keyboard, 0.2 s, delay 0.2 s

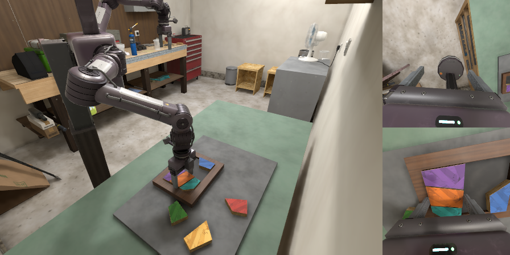R -38 584 556, 0 100 0, 63 0 78, 84. L -171 204 1344, 0 100 0, 55 0 -83, 110. Base. Camera 638, -1 53 85, 100 1 0

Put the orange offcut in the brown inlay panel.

R> z15
